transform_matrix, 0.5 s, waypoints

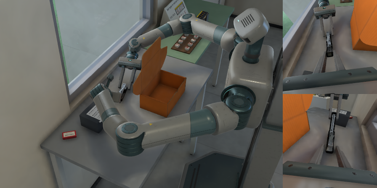R 663 -101 18, -4 85 -52, 100 4 0, 46. L 656 63 76, 4 -70 -71, -100 -5 0, 26. Base. Camera 146 1255 1236, 22 -72 -66, -95 -30 0
right matrix: -0.021 0.999 -0.040 0.663 0.523 0.045 0.851 -0.101 0.852 -0.003 -0.523 0.018; gripper: 0.046
left matrix: 0.032 -0.999 0.037 0.656 -0.712 -0.048 -0.700 0.063 0.701 -0.004 -0.713 0.076; gripper: 0.026
base: 0.000 0.000 0.000

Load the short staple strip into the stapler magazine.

right matrix: -0.021 0.999 -0.040 0.664 0.499 0.045 0.865 -0.104 0.866 -0.002 -0.499 0.017; gripper: 0.006
left matrix: 0.031 -0.999 0.037 0.655 -0.716 -0.047 -0.696 0.063 0.697 -0.005 -0.717 0.075; gripper: 0.021
